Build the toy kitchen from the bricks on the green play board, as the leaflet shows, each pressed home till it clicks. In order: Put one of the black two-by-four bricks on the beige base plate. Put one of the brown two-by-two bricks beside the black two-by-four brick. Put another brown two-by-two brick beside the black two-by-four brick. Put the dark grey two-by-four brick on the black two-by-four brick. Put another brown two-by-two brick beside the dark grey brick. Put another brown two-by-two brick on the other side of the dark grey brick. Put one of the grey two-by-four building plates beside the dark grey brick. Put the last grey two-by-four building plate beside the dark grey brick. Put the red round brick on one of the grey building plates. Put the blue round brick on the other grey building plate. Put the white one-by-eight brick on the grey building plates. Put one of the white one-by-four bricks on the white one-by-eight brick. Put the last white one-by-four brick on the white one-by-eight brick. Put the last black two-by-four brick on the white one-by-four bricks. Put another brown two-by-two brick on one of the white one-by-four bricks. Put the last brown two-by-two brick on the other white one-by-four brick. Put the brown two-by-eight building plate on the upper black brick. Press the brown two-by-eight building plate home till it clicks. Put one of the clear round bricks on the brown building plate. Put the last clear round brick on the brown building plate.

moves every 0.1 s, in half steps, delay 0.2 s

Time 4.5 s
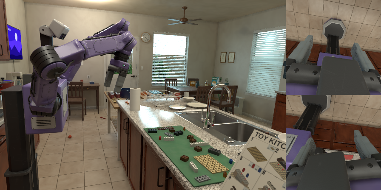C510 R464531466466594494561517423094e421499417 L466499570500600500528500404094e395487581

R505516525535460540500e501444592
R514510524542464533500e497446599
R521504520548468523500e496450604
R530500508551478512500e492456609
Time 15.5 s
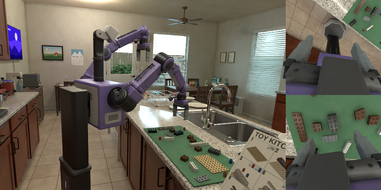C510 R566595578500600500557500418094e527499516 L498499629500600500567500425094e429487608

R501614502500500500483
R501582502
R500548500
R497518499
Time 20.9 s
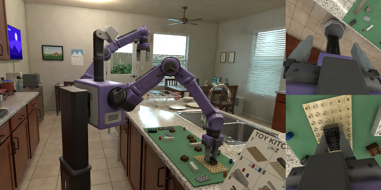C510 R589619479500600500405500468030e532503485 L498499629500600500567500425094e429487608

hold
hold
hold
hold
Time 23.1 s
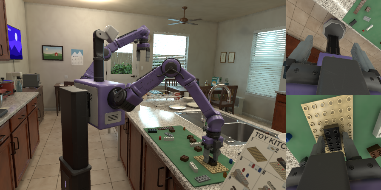C510 R589621479500600500405500468044e533504485 L498499629500600500567500425094e429487608

R492476502500498500500
R478456506500492500500
R438448517499474498500e444442496
R393456527500458500500e426428504
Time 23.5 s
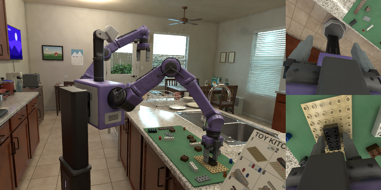C510 R589620479500600500405500468044e533503485 L498498629500600500567500425094e429487608

R358472534500444500500e418426518
R346488537500438500500e422434529
R368506531498446501500e444456523
R405518523498458501500e469476511
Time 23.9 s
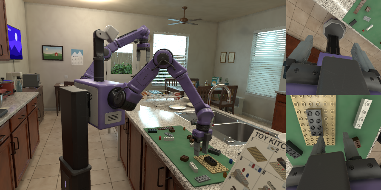C510 R571613484501600500417501445044e520491487 L498498629500600500567500425094e429487608

R445520513499474503500e488492503
R474514506e497498499
hold
hold
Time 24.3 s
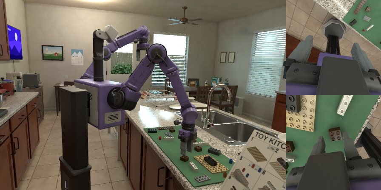C510 R559616487500600500428500431044e516488488 L498499629500600500567500425094e429487608

hold
hold
R498512501
R496524500
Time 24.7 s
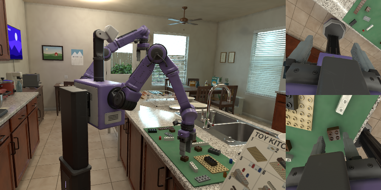C510 R558616487500600500429500430044e516488488 L498499629500600500567500425094e429487608

R496538500
R496542500
R498532501
hold
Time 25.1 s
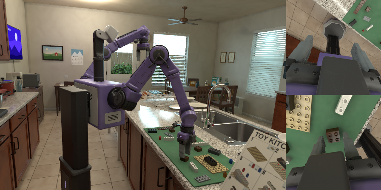C510 R558620487500600500428500430044e520490488 L498498629500600500567500425094e429487608

hold
hold
hold
hold
R500500500500500500460
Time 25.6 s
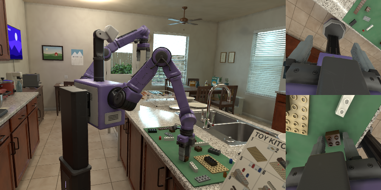C510 R558623487500600500428500430044e522492488 L498498629500600500567500425094e429487608

R500500500500500500460
R500500500500500500467
hold
R500496500
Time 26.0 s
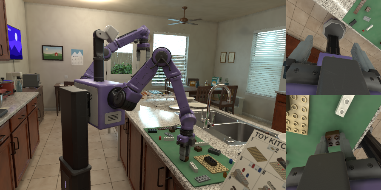C510 R558623487500600500428500430030e522492488 L498499629500600500567500425094e429487608

R504476500
R514454501500504500500
R548440507500520500500
R587440514500540500500
R624454518500558500500
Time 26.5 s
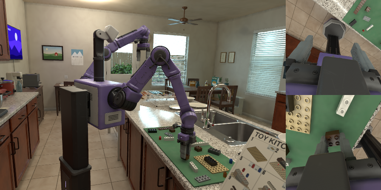C510 R559619487500600500428500431030e520490488 L498499629500600500567500425094e429487608

R639474521500564500500
R622496519502558499500
R591512514501544497500
R552514509501528497500
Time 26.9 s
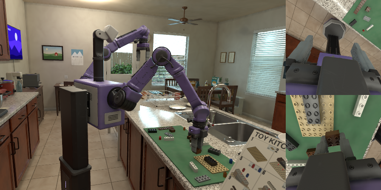C510 R576612489499600500411499454030e522491493 L498498629501600500567500425094e429487608

hold
R507504500
hold
hold
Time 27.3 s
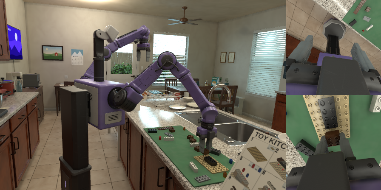C510 R585614491500600500405500468030e529497497 L498498629500600500567500425094e429487608

hold
R500510500
R499518498
R499528498
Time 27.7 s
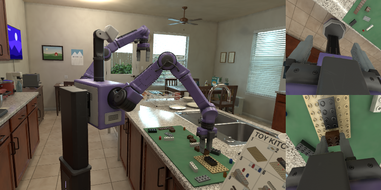C510 R585614491500600500405500469030e529497497 L498499629500600500567500425094e429487608

R501532497
R502528499
R502520499
R500512500
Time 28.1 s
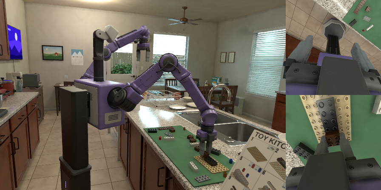C510 R585618490500600500405500468030e531499497 L498498629500600500567500425094e429487608

R500510500
hold
hold
hold
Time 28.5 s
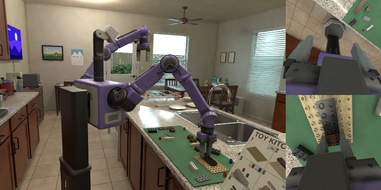C510 R585620490500600500405500468030e532500497 L498498629500600500567500425094e429487608

R500504500
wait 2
R500510500
R500514500
R500518500
R500520500
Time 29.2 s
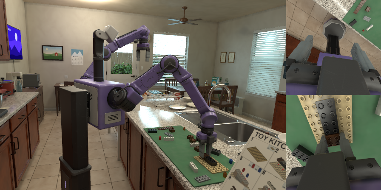C510 R585620490500600500405500468030e532501497 L498498629500600500567500425094e429487608

hold
hold
R500510500
R500504500
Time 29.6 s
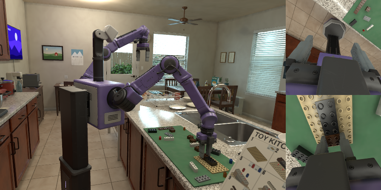C510 R585621490500600500405500468030e533501497 L497498629501600500567499425094e429487608

hold
R500504500
hold
hold
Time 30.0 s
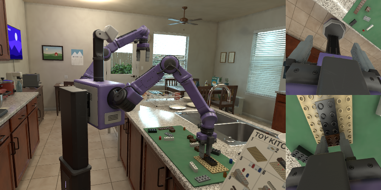C510 R585621490500600500405500469030e533501497 L498499629500600500567500425094e429487608

R500500500
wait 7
R500500500500500500514
hold
hold
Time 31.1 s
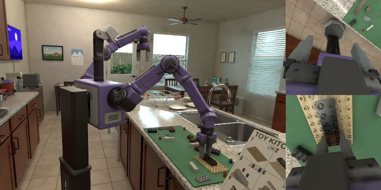C510 R585621490500600500405500468030e532501497 L498498629500600500567500425094e429487608

hold
R500496500
R499480505
R499462519500498500500
R497454555500492500500
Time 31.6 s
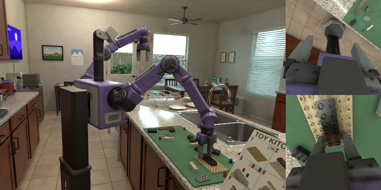C510 R585621490500600500405500468044e532501497 L498499629500600500567500425094e429487608

R496458593500484500500
R495470623500480500500
R495486630500478500500
R495504607500482500500
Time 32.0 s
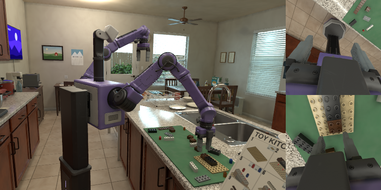C510 R585614501500600500407500463044e528497503 L498498629500600500567500425094e429487608

R496518576500486500500
R498518540
hold
hold
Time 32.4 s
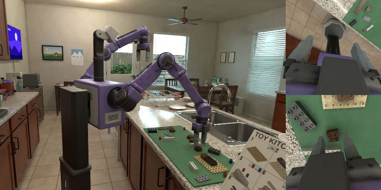C510 R584615515500600500410500455044e528497509 L498499629500600500567500425094e429487608

R499502503
hold
hold
R498510501
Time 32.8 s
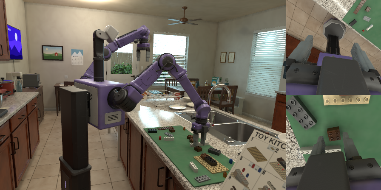C510 R584616516500600500411500455044e528498510 L498498629500600500567500425094e429487608

R496522500
R496534500
R496540500
R498532501
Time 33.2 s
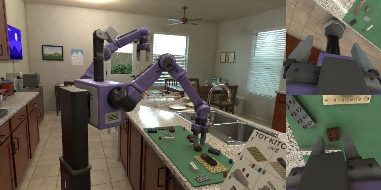C510 R584618516500600500411500454044e530500511 L498498629500600500567500425094e429487608

hold
R500508500
hold
hold
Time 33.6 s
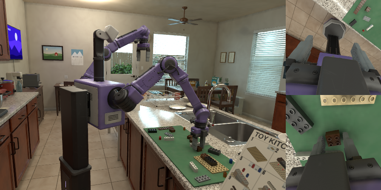C510 R584622516500600500411500455044e532502511 L498499629500600500567500425094e429487608

hold
R500500500500500500460
R500500500500500500460
R500500500500500500460
